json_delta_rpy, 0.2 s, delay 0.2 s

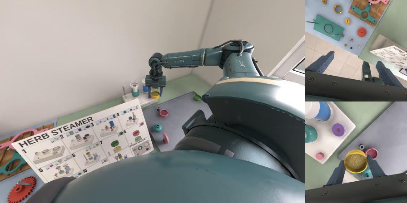R 424 -390 158, 1 0 -100, -72 -69 -1, 55. L 438 367 434, 0 0 -100, 0 -100 0, 110. Base. Head -43 46. Camera 88 -55 577, 51 -48 -72, -68 -73 0

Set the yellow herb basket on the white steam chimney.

{"right": {"position": {"x": 44.5, "y": 7.4, "z": 14.0}, "grip": 0.47}}
